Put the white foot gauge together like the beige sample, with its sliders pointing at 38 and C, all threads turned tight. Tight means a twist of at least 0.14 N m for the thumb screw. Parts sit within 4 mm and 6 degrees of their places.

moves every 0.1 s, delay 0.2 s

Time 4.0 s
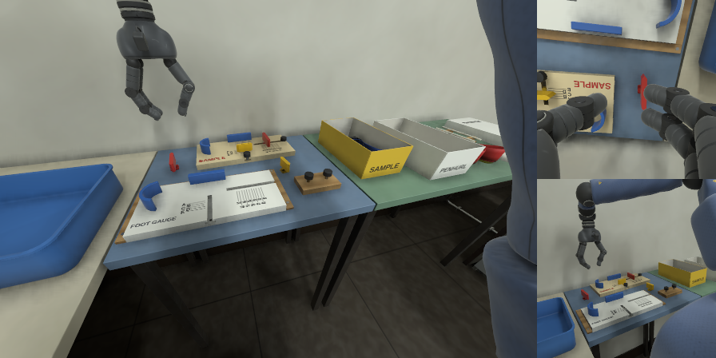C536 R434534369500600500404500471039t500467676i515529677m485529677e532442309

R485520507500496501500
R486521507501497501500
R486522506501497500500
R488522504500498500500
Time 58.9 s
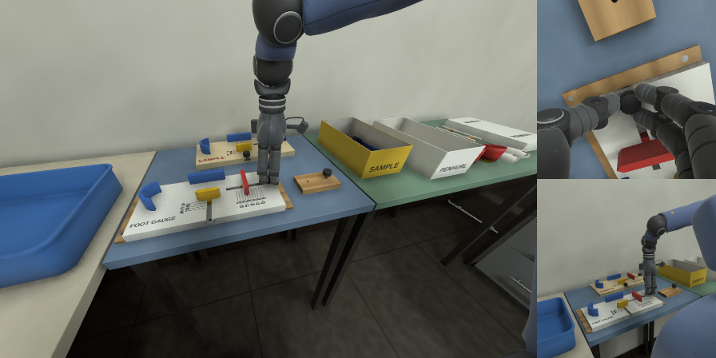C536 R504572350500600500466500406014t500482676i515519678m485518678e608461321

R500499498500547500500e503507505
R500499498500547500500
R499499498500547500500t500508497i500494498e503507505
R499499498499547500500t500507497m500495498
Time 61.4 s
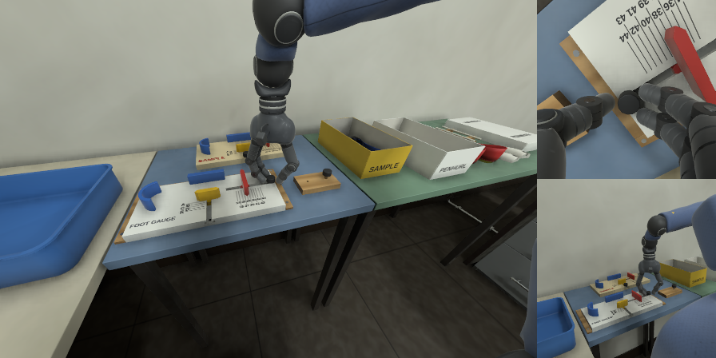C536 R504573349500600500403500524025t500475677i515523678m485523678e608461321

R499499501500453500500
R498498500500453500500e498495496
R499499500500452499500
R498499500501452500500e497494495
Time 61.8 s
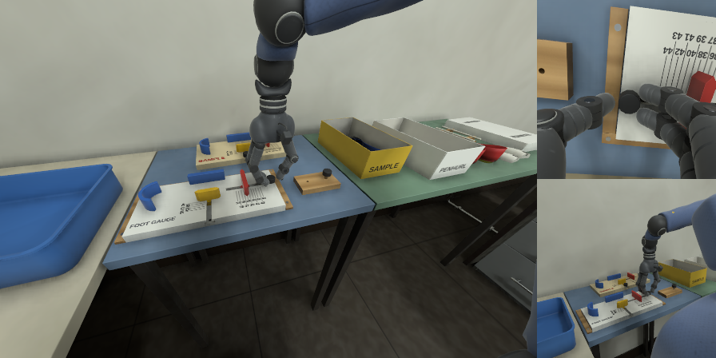C536 R504572349500600500407500463025t500475677i515523678m485523678e608460319

R498499500501452500500
R499498500500453500500e498495494
R498498500500452500500
R497498500500452500500e497494494
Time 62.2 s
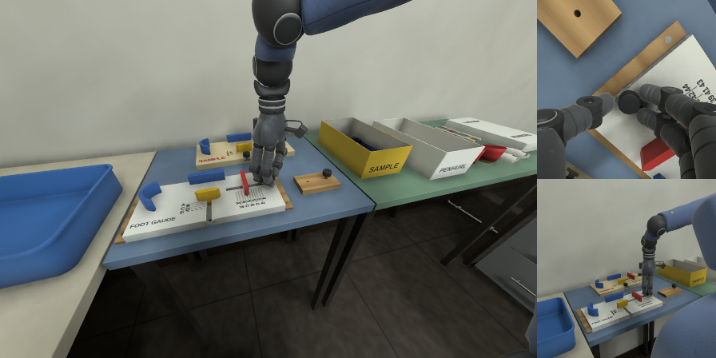C536 R504573349500600500456500410025t500475677i515523678m485523678e606457317

R498499499500452500500
R498499499500453500500e497494495
R498499499501452500500
R498499498501452500500e497493494
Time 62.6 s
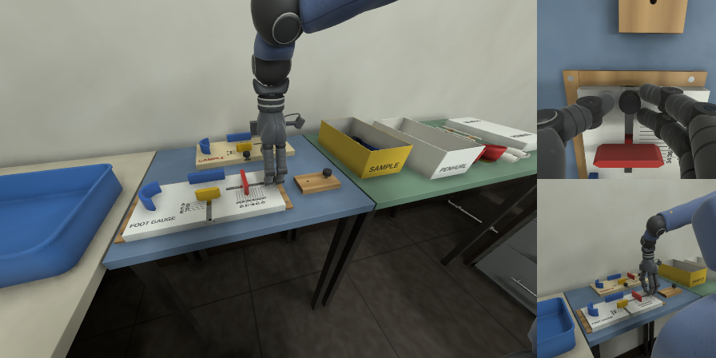C536 R503572350500600500528500404025t500475677i515523678m485523678e604454314

R498499498500452500500
R498498498500453500500e497494493
R498499498500452500500
R499499497500452500500e497494493
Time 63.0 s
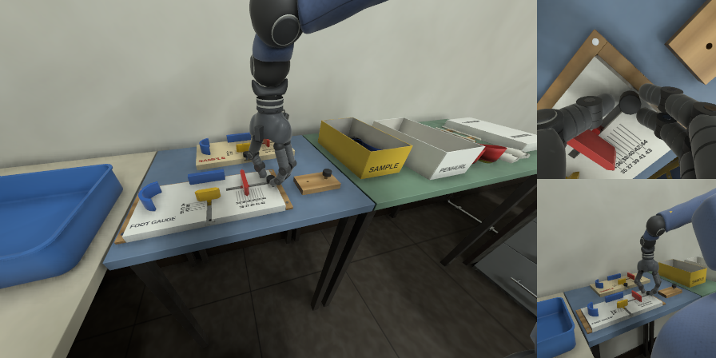C536 R502572350500600500585500447025t500475677i515523678m485523678e602450312

R499499497500453500500
R499499498500452500500e498493492
R500499498500452500500t500501500
R500499497500452500500t500505500i500496500m500496500e498494492
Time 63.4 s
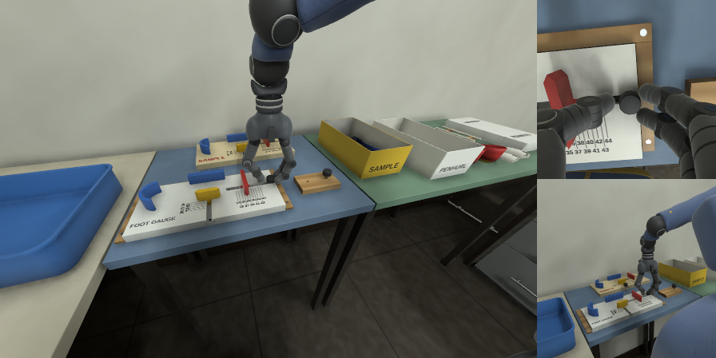C536 R502572349501600500599499517025t500475677i515523678m485523678e600447308

R500499498500452500500
R500498498500455500500t500505500i500496500e503500500
R500499498500463500500t500501500i500501500m500501500e512514515
R500500499500478500500t500507497i500495498m500495498e516521523
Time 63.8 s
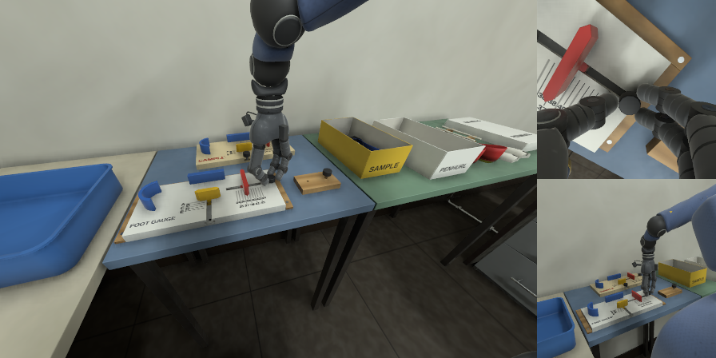C536 R503572348501600500556500583018t500480677i515520678m485520678e598444305

R499500500500500500500t500516493i500488496m500488496
R498499499500521500500t500521490i500484494m500484494
R498498499500536500500t500518491i500487495m500486495
R499498500500544500500t500514494i500490496m500488496e504508508
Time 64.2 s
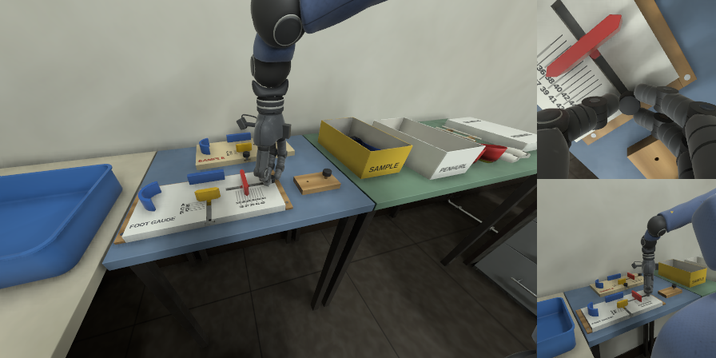C536 R503573348500600500552500585013t500482675i515517677m485519677e602450311

R499498500500547500500t500515494i500489496m500487496
R499498500500548500500t500519492i500487495m500485495e503508507
R499498501500547500500
R499498500500547500500t500518492e503508507
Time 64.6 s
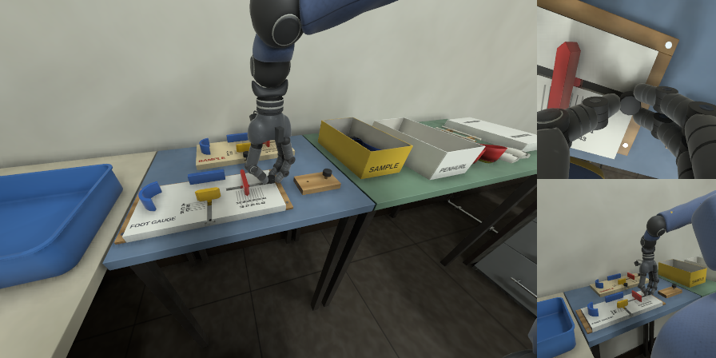C536 R502573349500600500591500541013t500482675i515517677m485519677e604453314

R499498500500547500500t500517493i500488496m500486495
R499498500500547500500t500516493m500487495e504507507
R500498500500547500500i500489496
R500498500500547500500t500515494m500487496e504508507
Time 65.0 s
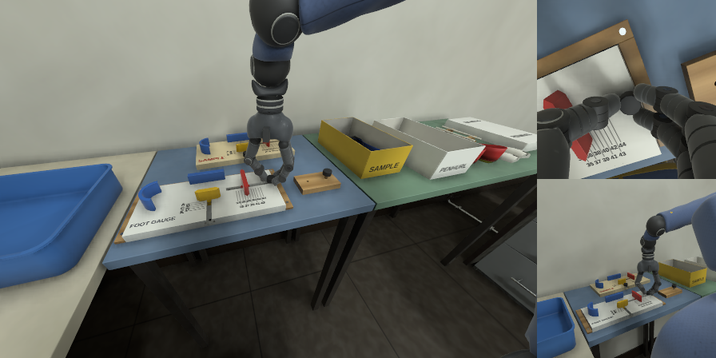C536 R502573349500600500595500470013t500483676i515517677m485519677e605456317

R500499500500548500500m500488496
R500499500500547500500t500514494i500490496e504508506
R500498500500545500500e502504502
R500498499500545500500i500490497m500488496e501500499
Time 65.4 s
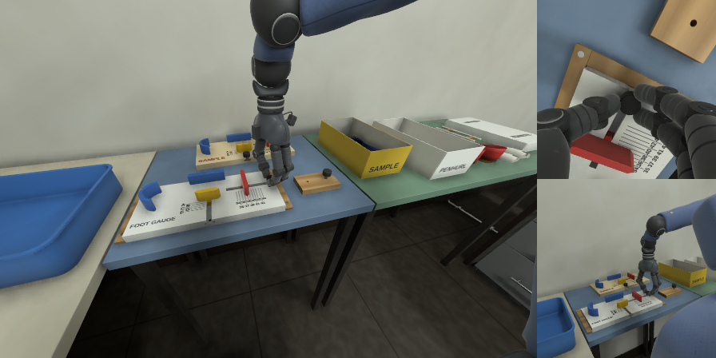C536 R503573350500600500544500410013t500483676i515517677m485519677e607460320

R500499499500547500500
R500499499500547500500e503505504
R500499499500547500500t500513495m500489496
R500499498500547499500e503507505
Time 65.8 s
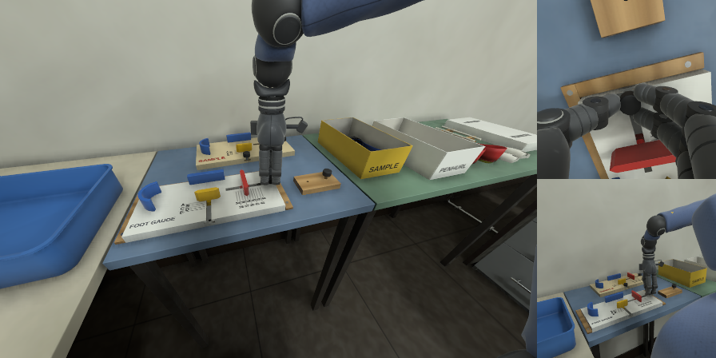C536 R503573350500600500476500403013t500482676i515517677m485519677e608460320

R500499498500547500500t500512495i500491497
R499499498500547500500e504507505
R499499498500547500500i500492497m500490497
R499499498500547500500e502506505
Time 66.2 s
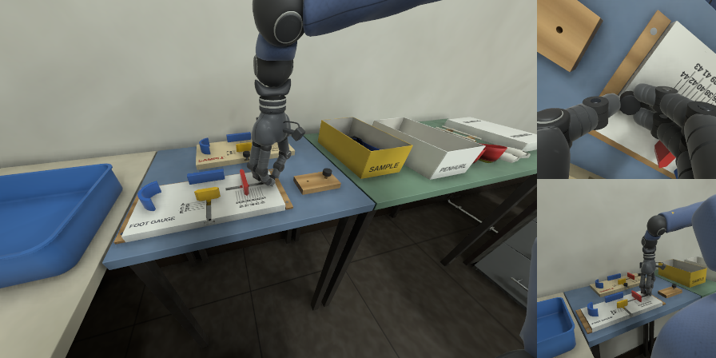C536 R504573349500600500423500436013t500482676i515517677m485519677e609462322

R499499498500548500500
R499499498500548500500
R499499498500548500500e502507505
R499499498500547500500
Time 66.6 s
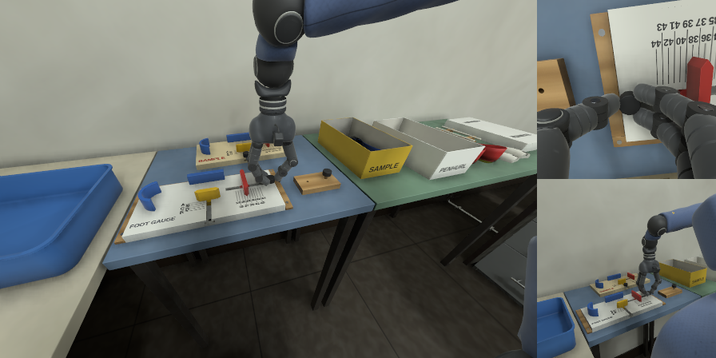C536 R504573349500600500400500503013t500482676i515517677m485519677e609465324

R498499498500546500500t500511496i500493497m500492497e501505504
R499499499500539500500t500505498i500497499m500496499e499496496
R499499499500529500500t500499500i500501500m500501500e497489490
R499499499500518500500t500498500i500502500m500502500
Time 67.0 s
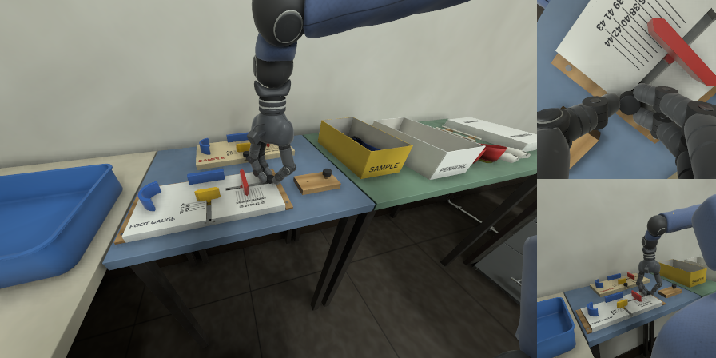C536 R503573348500600500430500571014t500482676i515517677m485519677e609466325

R499499499500507500500t500497500i500503500m500503500
Rt500497500i500503500m500503500
hold
Rm500501500
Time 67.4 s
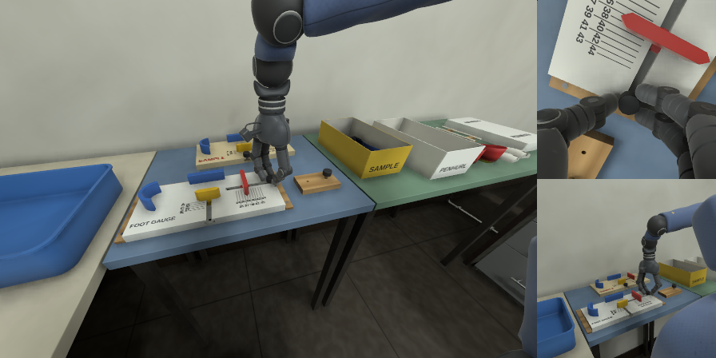C536 R503573348500600500442500582019t500479676i515520677m485521678e609464323

Rt500499500i500502500
Rt500498500
hold
Rm500501500
R500499499500490500500
R500499500500477500500e500497497
R499499500500465500500i500501500
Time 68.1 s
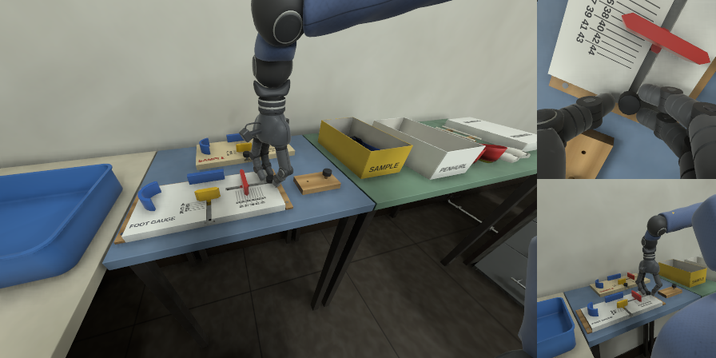C536 R503573348500600500440500580025t500475676i515523677m485523678e609464323

R499498500500457500500e499496496
R500498500500453500500
R500498500501453500500e499495494
R500499500501453500500
